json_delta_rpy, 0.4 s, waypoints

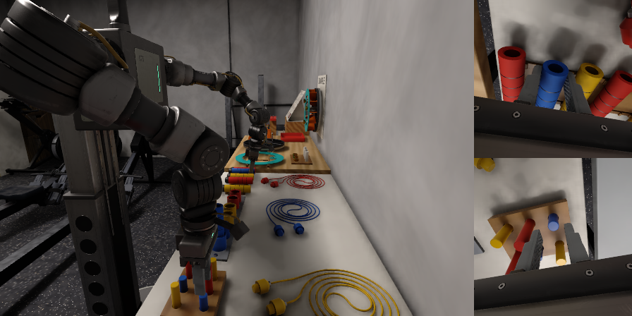R 369 -463 89, 0 0 -100, -9 -100 0, 33. L 465 416 38, -17 1 -99, -9 -100 0, 32. Base. Camera 473 -924 474, -6 96 -26, 100 5 -2

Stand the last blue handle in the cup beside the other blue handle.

{"right": {"position": {"x": -0.2, "y": -0.2, "z": 0.1}, "rotation": {"roll": 0.0, "pitch": 0.0, "yaw": 0.1}}, "left": {"position": {"x": -8.5, "y": -71.6, "z": 65.0}, "rotation": {"roll": -9.5, "pitch": -9.3, "yaw": -8.7}, "grip": 0.24}}
